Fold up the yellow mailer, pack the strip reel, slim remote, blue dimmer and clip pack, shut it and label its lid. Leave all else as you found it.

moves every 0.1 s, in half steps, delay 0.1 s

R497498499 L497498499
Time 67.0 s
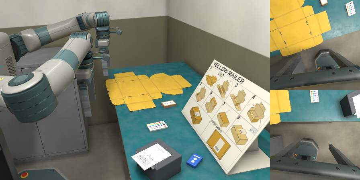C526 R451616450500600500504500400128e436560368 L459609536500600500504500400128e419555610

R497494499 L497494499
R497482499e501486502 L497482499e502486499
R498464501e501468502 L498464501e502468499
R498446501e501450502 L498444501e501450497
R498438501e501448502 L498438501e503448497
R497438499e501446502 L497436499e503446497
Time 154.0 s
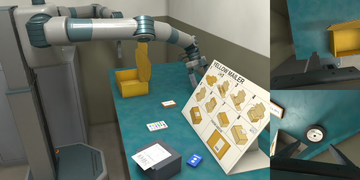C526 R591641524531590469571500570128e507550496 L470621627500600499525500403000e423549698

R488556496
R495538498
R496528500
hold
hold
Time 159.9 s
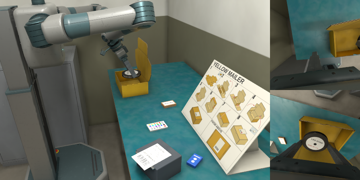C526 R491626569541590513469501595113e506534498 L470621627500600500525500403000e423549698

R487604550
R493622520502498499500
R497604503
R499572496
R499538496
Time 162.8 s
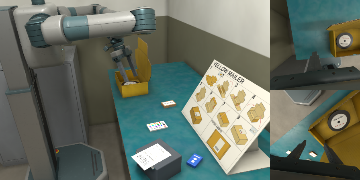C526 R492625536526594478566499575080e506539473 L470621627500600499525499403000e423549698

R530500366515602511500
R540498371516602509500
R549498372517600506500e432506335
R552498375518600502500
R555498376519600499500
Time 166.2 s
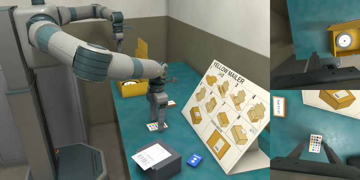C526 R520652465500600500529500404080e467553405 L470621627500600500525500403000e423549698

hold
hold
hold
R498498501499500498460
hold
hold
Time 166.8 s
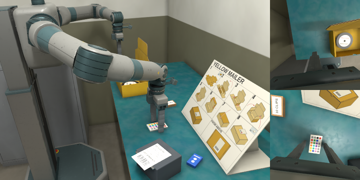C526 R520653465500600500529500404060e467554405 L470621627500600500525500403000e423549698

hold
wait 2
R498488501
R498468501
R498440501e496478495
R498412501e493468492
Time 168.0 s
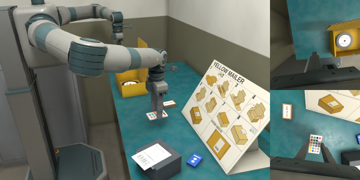C526 R520638465500600500529500404051e465548403 L470621627500600500525500403000e423549698

hold
R495456508
R489418521
R477412556
R462440590
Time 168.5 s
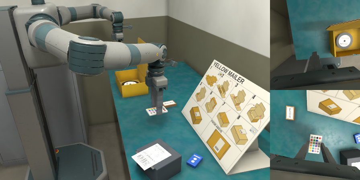C526 R519629468501600500529500404051e465546403 L470621627500600500525500403000e423549698

R453472617499502503500e559488552
R448490627e572490564
R447496630501502502500
R447496630
R445498630
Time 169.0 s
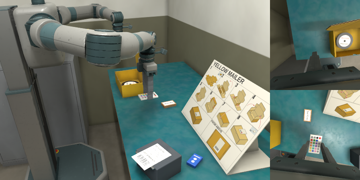C526 R509626493500600499528499404051e478544415 L470621627500600500525500403000e423549698

R447498630502502499500e575500593
R448498632e577502605
R452498630e573500616
R455498633e570504621
R459500634501502502500e566502631
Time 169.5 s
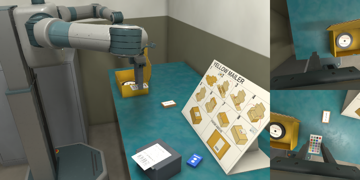C526 R499626520500600499527499404051e494544437 L470621627500600500525500403000e423549698

R464498634
R466498635
R466498635
R468498634502502499500
R468498634
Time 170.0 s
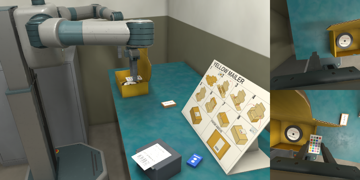C526 R493626548499600499526499403051e505545466 L470621627500600500525500403000e423549698

R468498634e518504641
R469498636e510502642
R469504632e502504639
R473528618
R477560595502502499500
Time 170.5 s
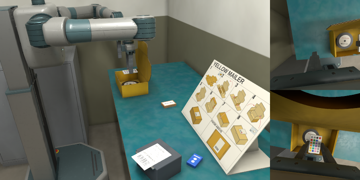C526 R487627576500600499525499403051e507546495 L470621628500600500525500403000e423550698

R486596559
R493614526
R498598505
R499568496
R499536496
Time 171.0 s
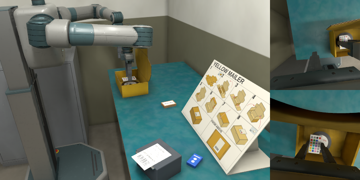C526 R485646584499600500524500403051e505560504 L470621627500600500525500403000e423550698

R499520496
hold
R499504498500500500510
R499500498500500500509
hold
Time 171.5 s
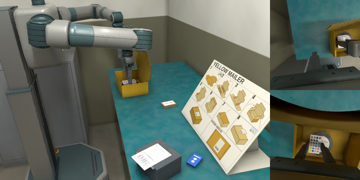C526 R485649584500600500524500403060e505562504 L470621627500600499525500403000e423550698

hold
hold
hold
hold
R499498496
R500498494
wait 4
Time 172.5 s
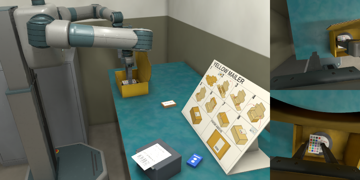C526 R486649584500600500524500403060e505562503 L470621627500600499525500403000e423550698

R497452499e504468499
R498408494e508436493
R502372482
R505376462
R512408427500496500500
R521446393500494500500
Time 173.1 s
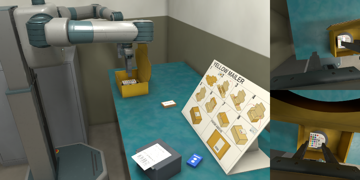C526 R486630580500600500524500403060e507548497 L470621628500600499525499403000e423549698

R527478370500490500500
R528492361500488500500
R529498358498486501500e488494357
R527498359498486501500e478492359
R528498361498488501500e469488360
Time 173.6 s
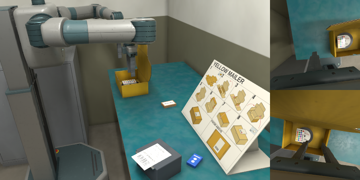C526 R492626554500600501532500405060e505545468 L470621627500600499525499403000e423549698

R528498361498488501500
R529500360498488501500
R531500359500486500500
R537500362500488500500
R542498364500488500500
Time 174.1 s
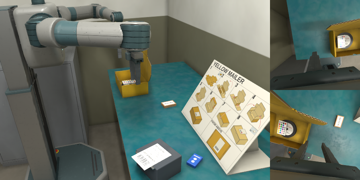C526 R498626525500600501540501409060e495545438 L470621627500600499525499403000e423549698

R547498366498488501500e432494391 Le504500499
R552498368498486501504e432496402
R555498370497486499500e431494411 Le504492499
R556498369497488499500e432498419 Le502502499
R556500369499488498500e434502429
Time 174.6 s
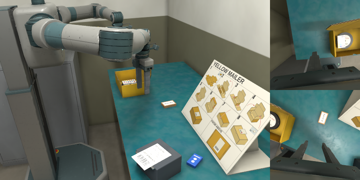C526 R509626498500600501549501413064e479544416 L470621627500600500525500403000e423548698

R557498371499488498500e438500438
R557498371499488498500
R557498371497488499500
R555498370498488501500
R555498371498486501500
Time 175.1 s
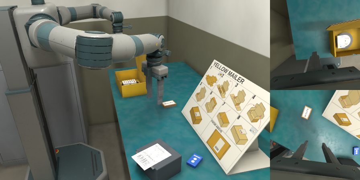C526 R521626471500600501556501417064e467544404 L470621627500600500525500403000e423549698

R555498371499486498500
R557498371499486498500
R557498371499488498500e482500486
R557498371497488499500e491498493
R556500373497488499500e497498497
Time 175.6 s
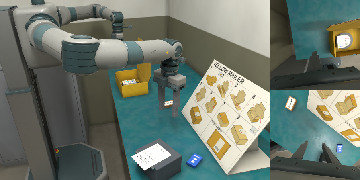C526 R533626444499600501564501423064e460545400 L470621627500600500525500403000e423549698

R556506373497486499500e505504502
R554524378499486498500e514508509
R550546386499488498500
R548570396497488497500
R542582409497488497500
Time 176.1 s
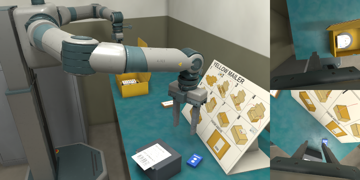C526 R544631418499600501571502430064e463547402 L470621627500600500525500403000e423549698

R527564436
hold
R503508492
hold
hold
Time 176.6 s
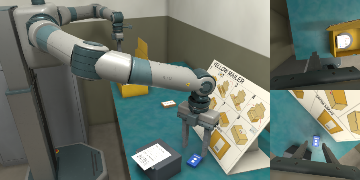C526 R549641408500600500574500433064e466551404 L470621627500600500525500403000e423549698

R499498503
hold
hold
R498498505
R498496507
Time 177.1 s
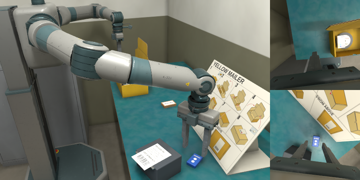C526 R549641408500600500574500433064e466551404 L470621627500600500525500403000e423549698

hold
hold
hold
R502524499
R506548498
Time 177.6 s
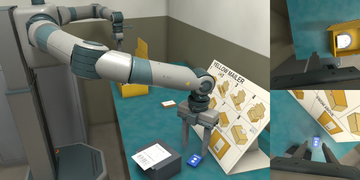C526 R549641408500600500574500433064e466551404 L470621627500600500525500403000e423549698

R506562498
R503554497
R500538500
R498524501
R496512501
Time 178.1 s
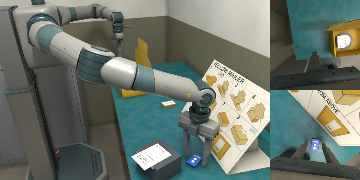C526 R550652408500600500574500433064e469556407 L470621627500600500525500403000e423549698

hold
hold
R498498501
R498498501500500500460
hold
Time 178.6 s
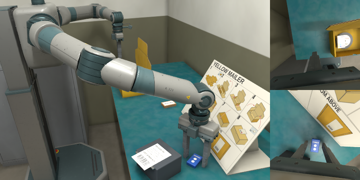C526 R550653408500600500574500433050e469556407 L470621627500600500525500403000e423549698

hold
hold
R498494501
R498478501e505488502
R498456501
R496424501
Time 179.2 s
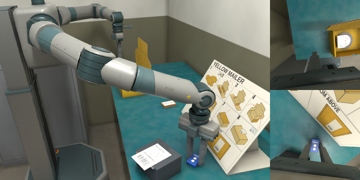C526 R550651408500600500574500433035e469555407 L470621627500600500525500403000e423549698

R496404501
R497420503
hold
R498484501
hold
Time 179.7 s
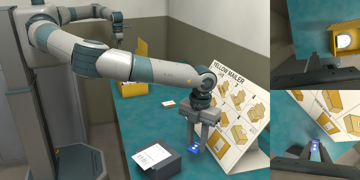C526 R550638408500600500574500433035e467550405 L470621627500600500525500403000e423549698

hold
hold
hold
R496496501
R496496501
hold
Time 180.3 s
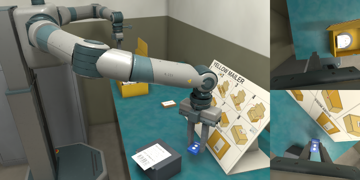C526 R550638408500600500574500433035e467550405 L470621627500600500525500403000e423549698

R496494500
hold
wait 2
R499498503
R497474508500502500500
R493434516500506500500
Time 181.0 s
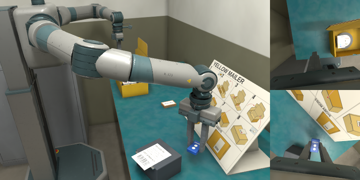C526 R550638408500600500574500433035e467550404 L470621627500600500525500403000e423549698

R483414539500510500500
R469426574500514500500e483472485
R455456605500514500500e484482487
R448480625501514502500e491486493 Le502502499
R445494630501512502500
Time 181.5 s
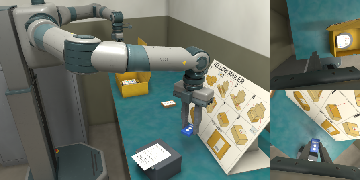C526 R544625423501600499568499427035e462545401 L470621627500600500525500403000e423549698

R444498631501514502500
R446498632503514501500
R444498633503514501500
R444498633503512501500e528496521 Le502502499
R444498633501512502500e537492529
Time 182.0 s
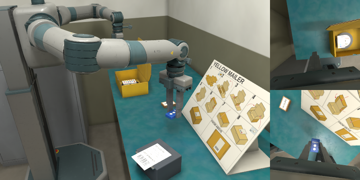C526 R533625450501600499560499420035e463545402 L470621627500600500525500403000e423549698

R446498632501512502500
R446498632501514502500
R446498632503514501500
R446498632503514501500
R444498633503512501500e558496557
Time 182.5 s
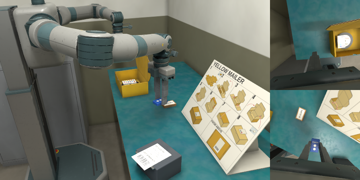C526 R523625477500600499552499415035e473544409 L470621627500600500525500403000e423549698

R444498633502512499500e565494569
R445498630500514500500e568494577
R445498630500514500500e568498581
R445498630501514502500e569500589
R445498630503512501500e566504594
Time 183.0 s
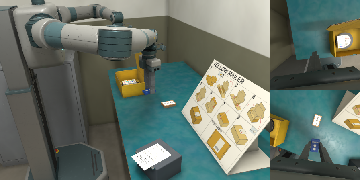C526 R512625504500600499544499410035e486543425 L470621627500600500525500403000e423550698

R445498630503512501500e564502604
R445500629502512499500
R445500630500514500500
R447496630500514500500
R445496630500514500500
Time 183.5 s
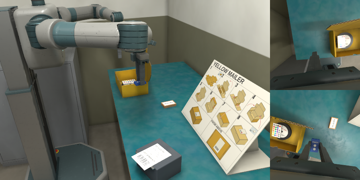C526 R502625531500600499535499406035e499543448 L470621627500600500525500403000e423550698

R445498630502512499500e542506632
R445498630502512499500e535504634
R447500628503512501500e526506638
R450518620503512501500e521516631
R456544603e510536614
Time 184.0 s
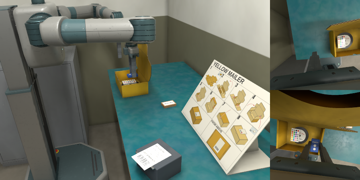C526 R491626558500600499526499404035e506545476 L470621627500600500525500403000e423549698

R467578575502504499500
R480608542502502499500
R491610514
R498584501
R500550496
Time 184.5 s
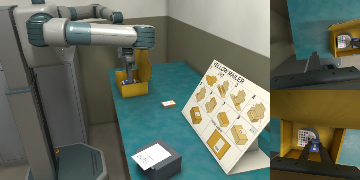C526 R487645568500600500524500403035e506558488 L470621627500600500525500403000e423549698

R499526496
hold
R497506497
R499500498500500500510
R499500498500500500509
